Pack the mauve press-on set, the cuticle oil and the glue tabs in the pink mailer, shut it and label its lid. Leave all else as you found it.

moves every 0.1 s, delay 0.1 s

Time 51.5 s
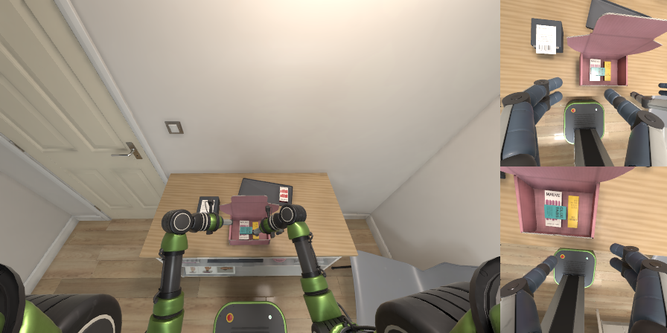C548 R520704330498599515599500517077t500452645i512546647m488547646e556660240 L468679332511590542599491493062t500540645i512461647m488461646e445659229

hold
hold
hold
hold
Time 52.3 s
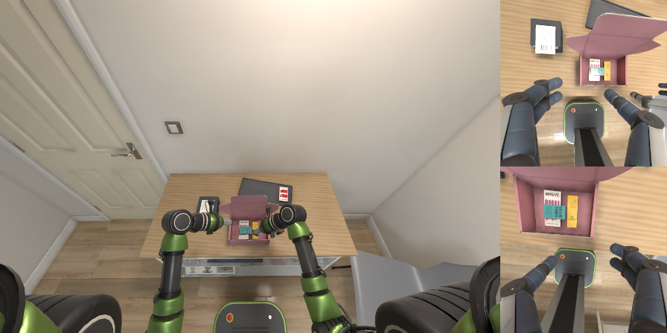C548 R520704331497599516598500517077t500452645i512546647m488547646e555660241 L468679333511590542599491493062t500540645i512461647m488461646e444659229

R506496520502493506500t500513500i500488500m500488500 L500511519498509497500
R509494533503489509500t500512500i500488500m500488500 L499517532498514495500t500495500i500505500m500505500
R511493541504486511500t500502500i500498500m500498500 L498521539497517494500i500502500m500502500
R513493546505484513500t500506499i500495499m500495499 L498523543497519494500t500494499i500505499m500505499
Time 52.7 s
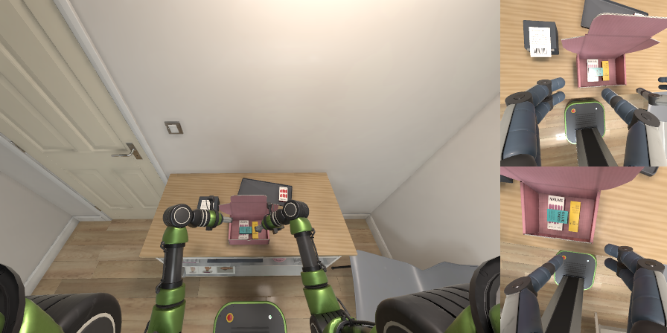C548 R521703338489598517596506525055t500464645i512536647m488536646e554660250 L468683340519590539598487483052t500535646i512466647m488466647e444660241

R514492547505484513500t500501500i500499500m500499500 L499523544496520494500t500498500i500502500m500502500
R514492547504483513500t500506500i500495500m500495500 L499523544497521494500t500493499i500506499m500506499
R513491546504483513500t500501501i500498501m500498501 L499523543497521493500t500502500i500499500m500499500
R512492547503483513500t500504500i500496500m500497500 L499523543497520493500i500499500m500499500
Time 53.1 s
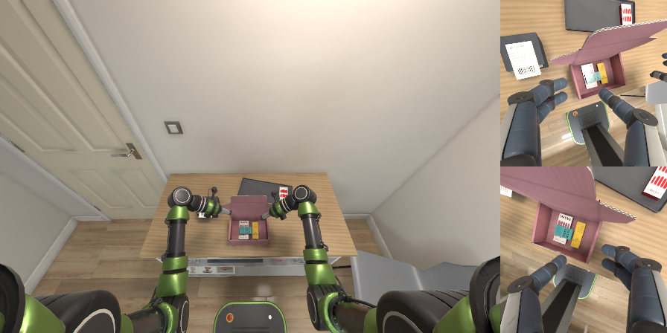C548 R526701353471594518588518544048t500468645i512533647m488533646e555657267 L468692354533590529590480461042t500529645i512470646m488470646e442658262

R511494546503484512500t500499500i500499500m500499500 L499523543496519494500
R508499541502485510500 L499519538497517495500
R505504532501488508500i500501500 L499515530497514496500
R502505518500492505500 L499509517499509497500
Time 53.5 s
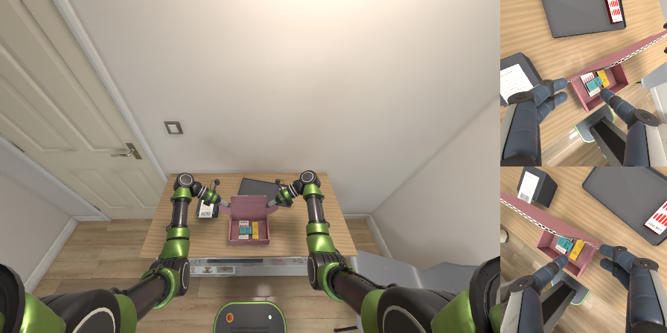C548 R529700368456589514575528560047t500468645i512531647m488532646e559649286 L468699367544588517578472444048t500533645i512468646m488468646e439650283

R501502507 L500504507
hold
hold
hold
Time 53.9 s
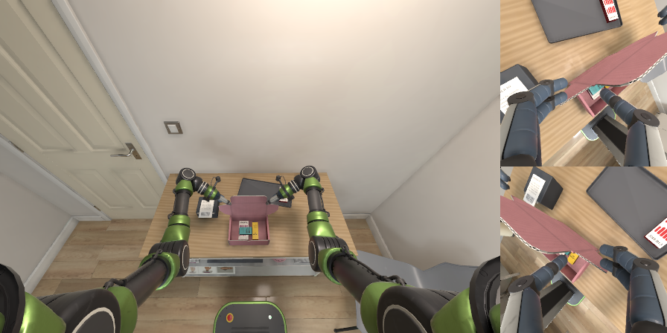C548 R529701371452587511571531563048t500467645i512532647m488532646e559647290 L468701370547587514574470440048t500533645i512468646m488468646e439648287

hold
R500507500 L501506500499501500500
R501513499499500500500 L501512500499502500500
R501519498 L501518500
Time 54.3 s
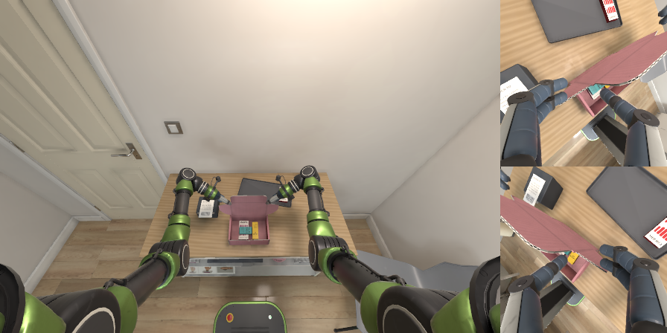C548 R529702371452587512571531563048t500467645i512532647m488532646e559646291 L468702371547587513574469440048t500533645i512468646m488468646e439647289

R501520498500501500500 L500520499
R500517498500507500500 L501517499500494500500
R499511498500513500500 L501511497500487500500
R498506496500519499500 L502506496500481501500
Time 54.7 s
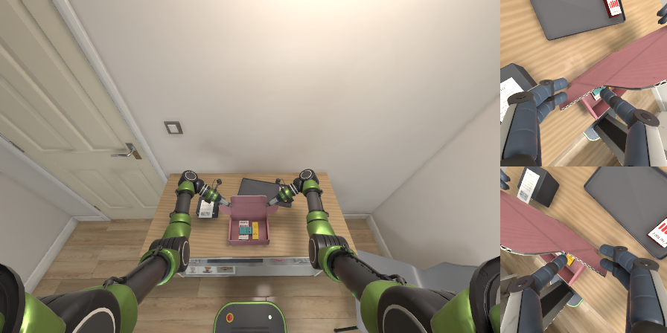C548 R529708371453587513573531560048t500467645i512532647m488532646e559647289 L468708370547587513575469441048t500533645i512468646m488468646e439648288

R498502495500522499500 L502502495500478501500
R498500493500524500500 L502500494500477500500
R498499493501524501500 L502499493501476499500
R498499492501524501500 L502500492501476500500
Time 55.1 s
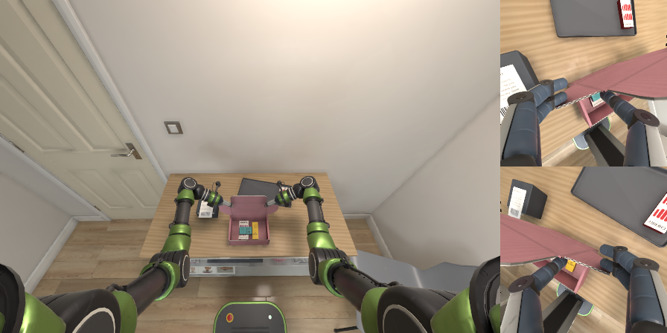C548 R529709370458588523586531540048t500467645i512532647m488532646e558653277 L469709370542588524587469461048t500533645i512468646m488468646e440653277

R498499492501524500500 L502500492501476500500
R498500491500524500500 L503500491500476500500
R497500491500524500500m500499500 L503499491500477499500t500500501
R496500491500524501500 L504500491500477499500
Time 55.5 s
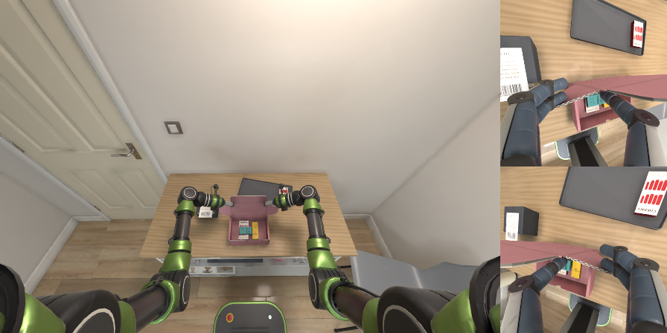C548 R528709368467588535594531512048t500467645i512532647m488533647e556657265 L469709368532588536595470489048t500533645i512468646m488467647e442657264

R496500492500523501500 L504500492501477500500m500502500
R495500492500523500500t500499501 L505500492500476500500
R494500492501523500500 L506500492500476500500t500501500
R493500492501524500500t500498501m500499500 L508500492500476500500
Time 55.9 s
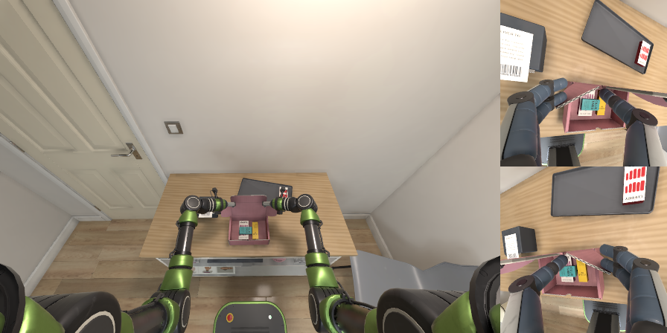C548 R527709367476588542595531490047t500468645i512532647m488532647e555659254 L470709366523588542595470511047t500532646i512468646m488468647e444659253

R491500492501524500500 L509500492501477500500t500502500
R489500492500523500500m500499500 L511500493501478500500
R487499493500521500500t500497500 L513499493501480500500
R485499494501515500500 L516499494501485499500t500503500
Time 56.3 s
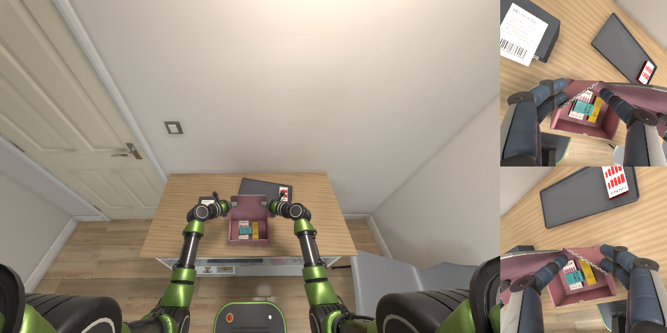C548 R524710364488588547589530466047t500468646i512532647m488532647e554660246 L473710364512588547589470535047t500532646i512468646m488468647e444660245

R483499494501510501500 L517499494501490499500
R484499495m500498500 L516499496
R486499496 L514499497
R491499498 L510499498500499500500
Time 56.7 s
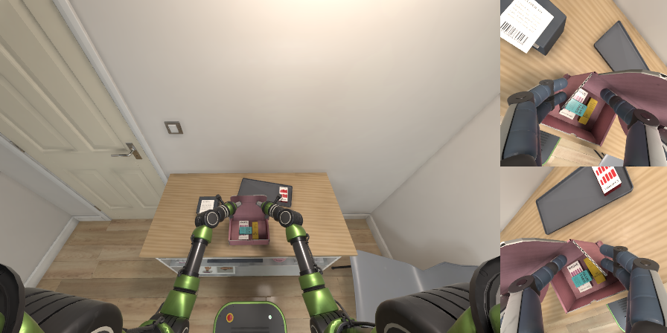C548 R520709363493587548584531456049t500466646i512532647m488533647e554660243 L477709363507587548584469545049t500534645i512468646m488467647e444660243

Lm500502500
hold
Rm500496500
Lt500500501m500503499
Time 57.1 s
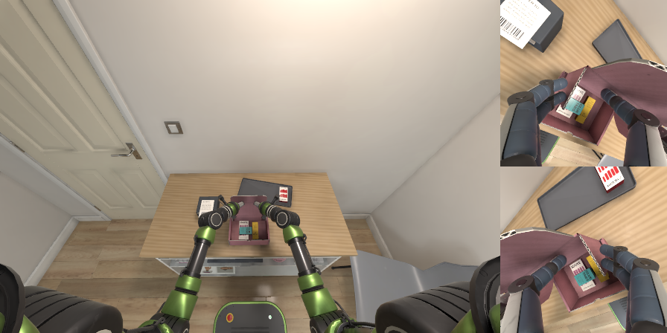C548 R518709363493587548584531456050t500466646i512532647m488533647e554660243 L479709362506587548584469545050t500534645i512468646m488467647e444660243

Rt500500499m500496499 Lm500504499
Lt500499500
Rt500501500
R500500498500498500500t500504501i500495500m500498500 L500500499500502500500t500494499i500505500m500501500
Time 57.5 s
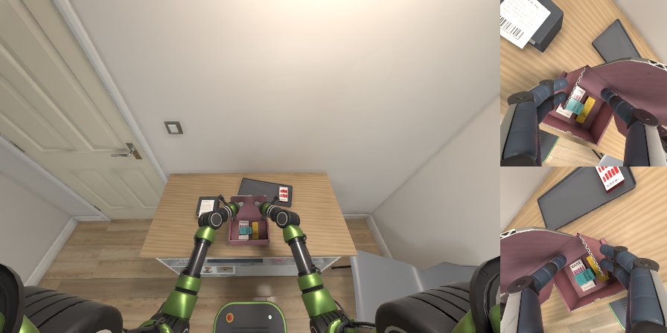C548 R518709363493587548584531456049t500466645i512532647m488532647e554660243 L479709362506587548584469545049t500534646i512468646m488467647e444660243

R501500497500492501500m500499500 L499500498500508499500
R502500497499484502500t500505500i500495500 L498500497499516498500t500495500m500501500
R502499497499479503500t500506500i500495500m500499500 L497499497499521496500t500495500i500505500m500501500
R503499497499477504500t500506500i500495500 L497499497500524496500t500495500
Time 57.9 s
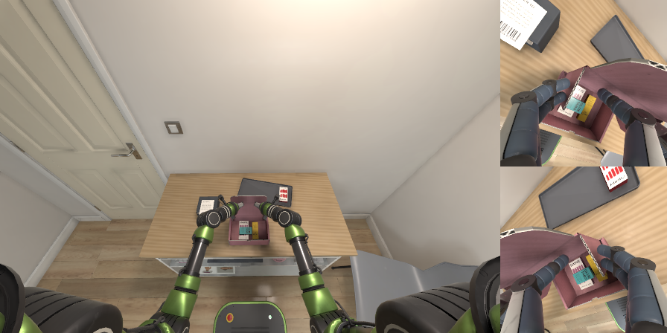C548 R518710362487587547588532465042t500471646i512527647m488533647e554660246 L479710362512588547588468536041t500528645i512473646m488467647e444660245

R503499498500476504500t500505500i500495500 L496499498500524496500t500495500i500504500m500501500
R504499498500476504500t500506500i500494500 L496499498500524496500t500495500i500499500
R505499499499475504500t500506500i500499500 L495499498499524496500t500495500
R505500499499475504500t500506500 L495500499499525496500t500495500
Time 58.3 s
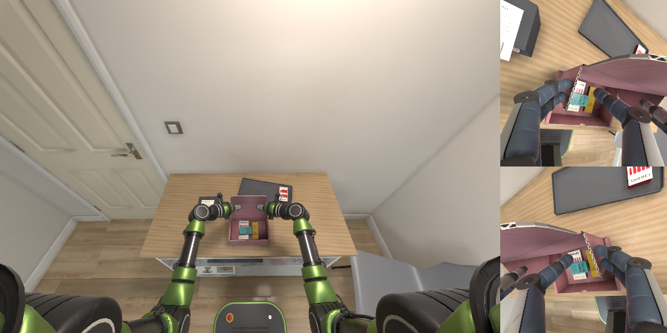C548 R519710361471587541593536490033t500478646i512524647m488532647e554660252 L478709361528587541593464511034t500522645i512474647m488467647e444660251

R505500500499475504500t500506500 L495500500499525496500t500495500
R505500501499476504500t500506500 L495500501499525496500t500495500
R505500502498476504500t500506500 L495500501499524496500t500495500i500501500
R505501502498477504500t500506500 L495501501499522496500t500495500i500501500
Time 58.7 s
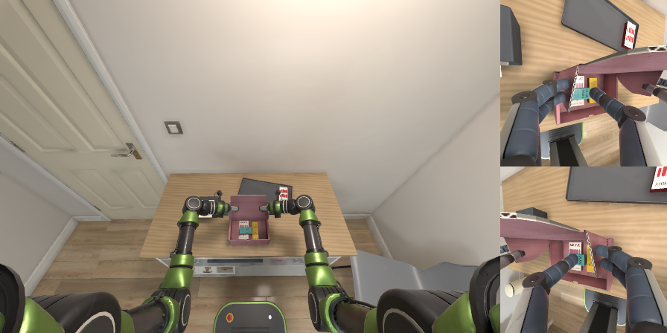C548 R520710361457585530590540516026t500485646i512525647m488532647e556658263 L477710361542585530591460485029t500516645i512472647m488467647e442658263

R504501501499484502500t500506500 L496501501499516498500t500495500
R504501500t500506500 L496502501t500495500
R503502500t500501499i500498499m500498499 L496502500t500495500i500501500
R503502499t500503498i500495499m500495499 L497502499499501500500t500495500
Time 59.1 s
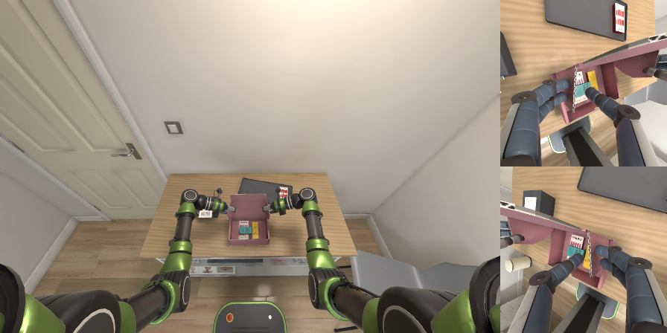C548 R522710361451584521585542530019t500492646i512525647m488532647e557656269 L475710361549584522586458471023t500510645i512472647m488467647e441656269

Rt500506496i500492498m500493499 L498501499t500499499i500502500m500502500
R502501500t500508496i500491498m500492499 L498501500t500496497i500506499m500506499
Lt500493495i500509498m500509498
Rt500505498i500492498m500495499
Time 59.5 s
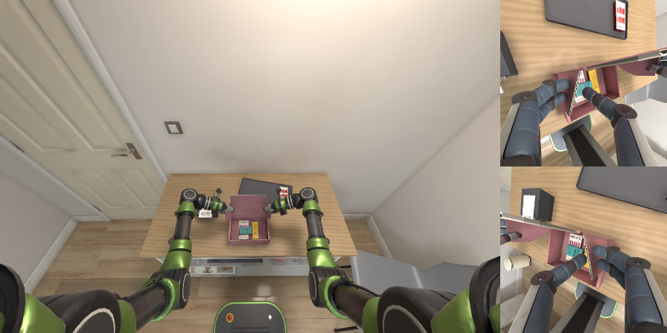C548 R523711362451584521585542530007t500499642i512520646m488524646e557656271 L474711362549584521586457471016t500505643i512474646m488470646e441656270

Rt500503499i500493498m500496499 Lt500495498i500507498m500507499
Ri500493498 Lt500497500i500506499
Rt500503499i500492498
Lt500498500i500506499m500504499
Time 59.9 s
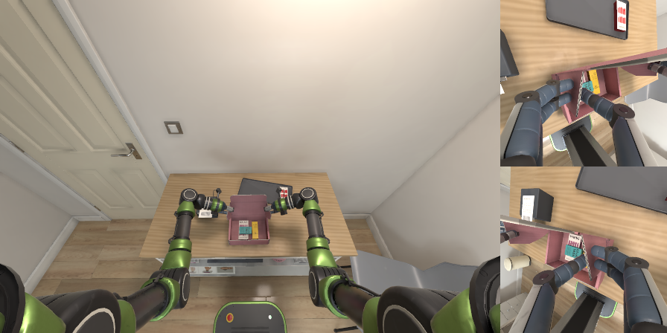C548 R523711362451584521585542530003t500500641i512519646m488523645e557656270 L474711362549584521586458471005t500499641i512478645m488476645e441656270

R499499499 L501499499t500497499i500507499
R498499498500503501500m500497499 L502499498501497500500m500504499
R496500497501508501500 L504499497501492500500t500497499
R494501494503513500500t500503499 L506501495503487500500i500507498
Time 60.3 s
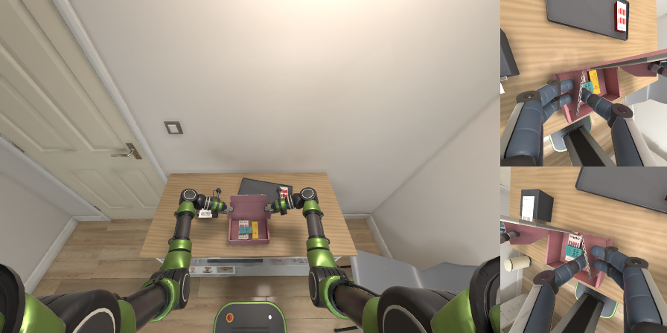C548 R523711362451584523586543528003t500500642i512519646m488522645e557656269 L475711361548584523587458473004t500498641i512479646m488477645e441656268

R492502491504517500500 L508501493504482500500t500496499
R492503487507519501500t500504499 L508503489507481499500i500508498m500504500
R493505485509518502500m500497500 L507504486510482498500
R494508481512515503500i500491498 L506507483513485498500m500505499
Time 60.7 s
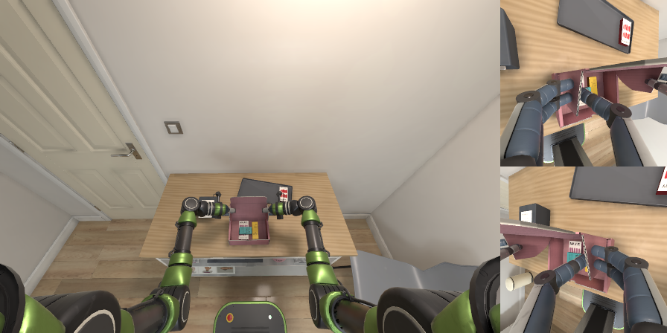C548 R521712359457582537590541513003t500501642i512519646m488522645e555659256 L477712360543582538590459488003t500498642i512478646m488477646e443659255

R496511479515510503500 L505509480515490498500
R498515476517506503500 L503513477517494499500i500509498
R499519475519503502500t500504498 L502516475519497499500
R500522475520501502500 L502520475521499499500t500496498
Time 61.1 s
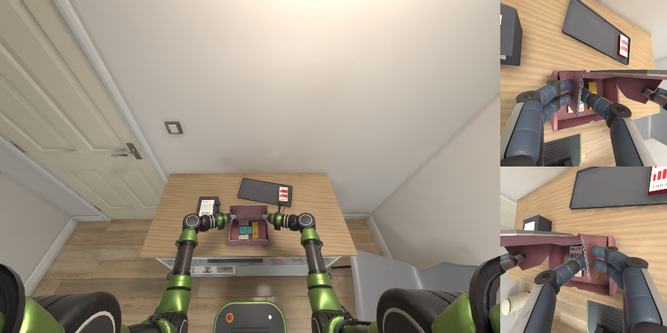C548 R520715354459572555590542512002t500501642i512519646m488522646e554660242 L477715354539573556591459489003t500498642i512478646m488477646e444660241

R500526475521500502500i500492498 L502523475522500499500m500504499
R500528477522499502500 L502526477522501500500
R500530480522499502500t500505497 L502528479522501500500i500508498
R500529483521500501500 L501527483520501500500
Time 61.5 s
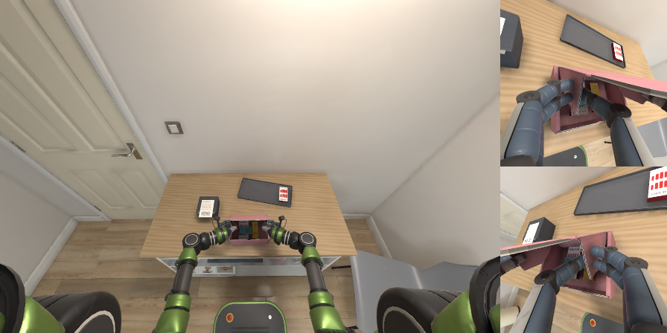C548 R520723347458556571589539523002t500500643i512518646m488521646e554660235 L478722347540557572591463479003t500498642i512479646m488478646e445660234

R500527486518500501500i500493499 L501526486519501500500
R500523490514500501500 L501521489515500500500t500495497
R499517493510499501500 L501515492511500500500i500507499
R499509496 L501508496
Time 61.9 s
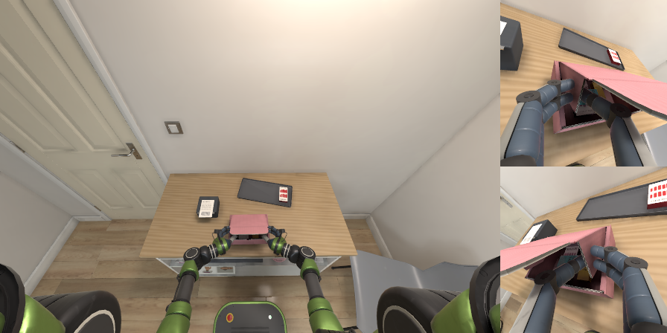C548 R520730343457542580589535529002t500500642i512518646m488521646e554660236 L478729343540543581591468473002t500498642i512479645m488478646e445660234

R499502498501499500500 L501501499501501500500
R499495501496500500500 L501495501496501500500
R499490503492500499500 L501489503492500500500
R499486505490500499500 L501485505489500500500
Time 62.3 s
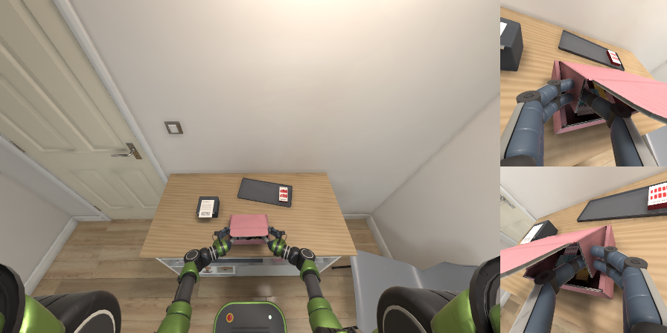C548 R520729343457543580589535529002t500500642i512518646m488521646e554660235 L478729343540544580591467473002t500498642i512479646m488478646e445660233

R499484506489500499500 L501484507488500499500m500503500
R499487505490500500500 L501487506491500499500
hold
L501496501498501500500
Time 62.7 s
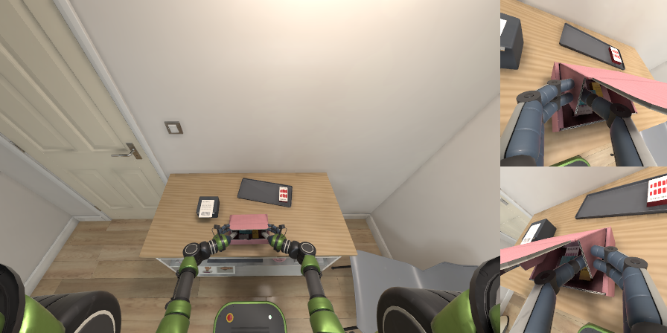C548 R520725345458552575589538524002t500500642i512518646m488521646e554660234 L478724345540552576590464477002t500498642i512479646m488478646e445659232

L501498499499501500500
L501499499
hold
Rt500504498i500495499m500499500 Lt500496498i500505499m500502500
Rt500501499i500499500 Lt500499500i500502500m500501500
Rt500499500i500501500m500501500 Lt500501500i500499500m500499500
Rt500498500i500502500m500502500 Lt500502500i500498500m500498500
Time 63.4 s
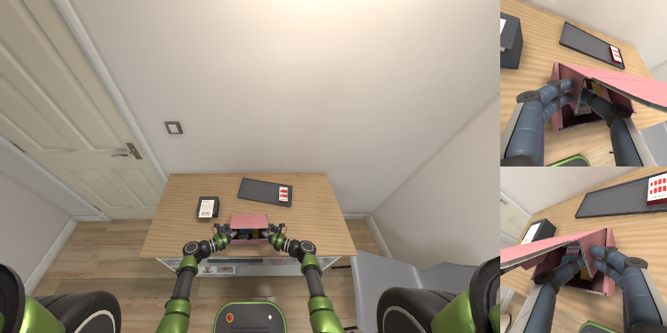C548 R520725345458552574589538524004t500499643i512519646m488522646e554660234 L478724345540553575590464477004t500499643i512478646m488477646e445659232

Rt500497500i500503500m500504500 Lt500504500i500497500m500496500
Rt500494500i500504500m500505500 Lt500506500i500496500m500495500
Rt500480502i500510500m500511500 Lt500524502i500486500m500486500
Rt500480502i500511500m500512500 Lt500531503i500475500m500476500
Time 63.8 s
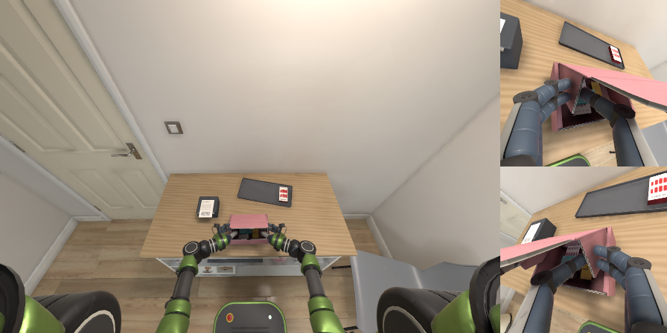C548 R520725345458552574589538524019t500491643i512525646m488529646e554660234 L478724345540553575590464477021t500508643i512471646m488469646e445659232

Rt500485502i500507500m500510501 Lt500535502i500473500m500466498
Rt500493501i500499500m500501501 Lt500528501i500480500m500477499
Ri500494500m500495500 Lt500518500i500492500m500493500
Rt500498500i500493500m500492500 Li500501500m500505501
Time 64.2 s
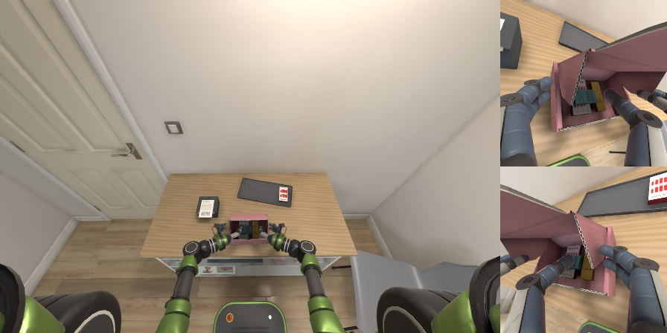C548 R520725345458552574589538524039t500476645i512529646m488535647e554660234 L478724345540553575590464477085t500545646i512445647m488441646e445659232

Rm500492500 Li500505500m500508501
Rt500499500m500493500 Li500506500m500508501
Rm500494500 Lm500506500
Rm500495500
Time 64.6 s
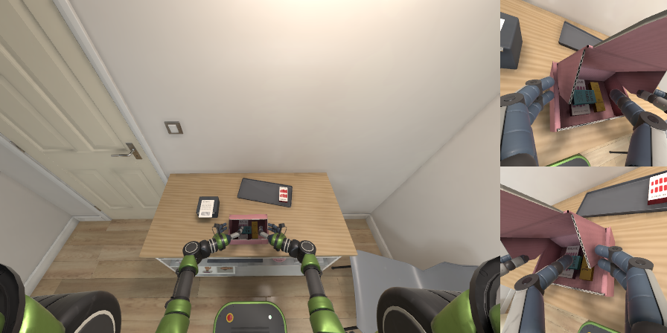C548 R520725345458552574589538524034t500475645i512524646m488527647e554660234 L478724345540553575590464477081t500548646i512451647m488450647e445659232

Rm500496500
hold
hold
hold
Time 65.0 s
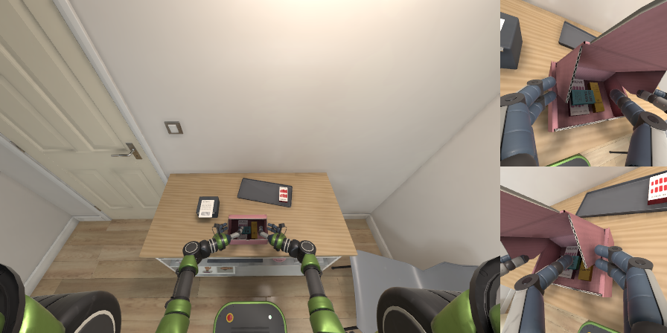C548 R520725345458552574589538524032t500475645i512524646m488524647e554660234 L478724345540553575590464477080t500549646i512451647m488451647e445659232

R501498497 L499498497
R506494491 L494494491
R512490485 L488489484
R516486480501499499500 L483486481499500501500
R516484478502497498500m500501500 L478484484498500502500
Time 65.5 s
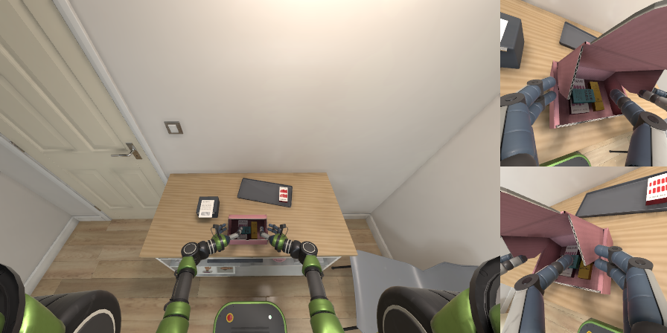C548 R522723342457552574589538524032t500475645i512524646m488523647e553659229 L475722342540553575590464477080t500549646i512451647m488451647e446659227

R512483483506494496500 L469482497495500504500
R507484488509491493500 L461481513492499506500
R503484493511488491500 L457479530488499509500
R502484494512486490500 L460479543485499511500
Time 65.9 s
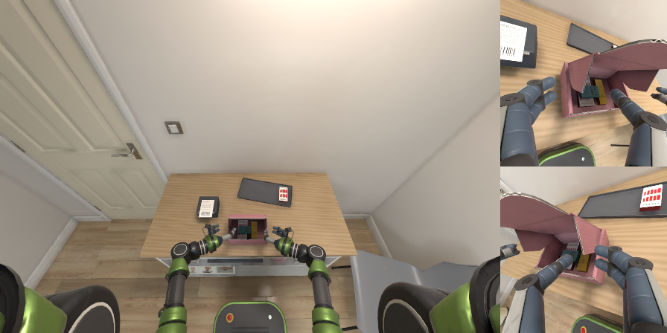C548 R526718337455549574589531533032t500475645i512524646m488524647e550658226 L465717343538559571592467479080t500549646i512451647m488451647e447659230

R501483495513485489500 L471479555483500512500
R501482495514485489500 L488482560483500512500
R501482495514485489500 L510489560483499513500
R501482494514485489500 L530498553482499513500
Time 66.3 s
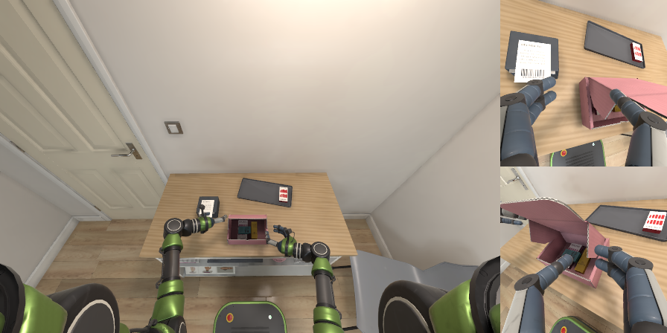C548 R526712335448544573585514551032t500475645i512524646m488524647e550658226 L457711360529576559596476484080t500549646i512451647m488451647e443660249

R501481494514485489500 L547507541483499513500
R501481494514485489500 L557514530484500512500
R500481495514485489500 L563519523484500511500
R499482495514485489500 L564520520485500511500
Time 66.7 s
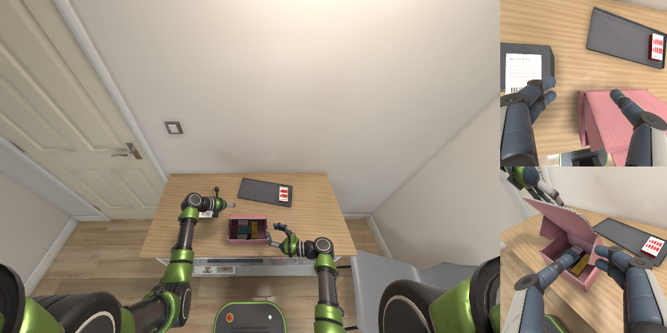C548 R526706333442540571575494566032t500475645i512524646m488524647e550658226 L471714373516589542599487489080t500549646i512451647m488451647e445657268

R497482496514485489500 L565521520485500511500
R496483497513485489500 L563522519485500510500
R495483498513485489500 L558523515486500509500
R494484499514485489500 L548524507489500508500
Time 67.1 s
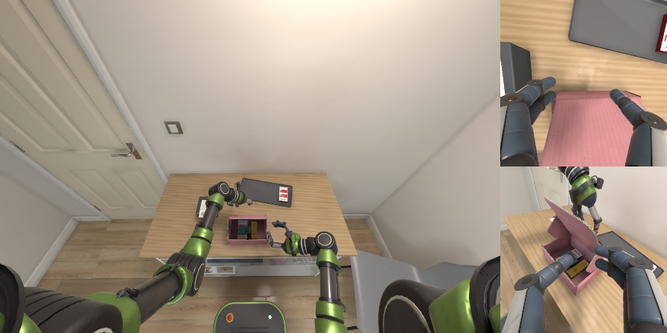C548 R525700332435537566561474575032t500475645i512524646m488524647e550659227 L492722380504597526600498490080t500549646i512451647m488451647e455648287

R491484500514485489500 L531525496493500505500
R489485501514485489500 L516524488
R487486502514485488500 L505517488
R486486503514485488500
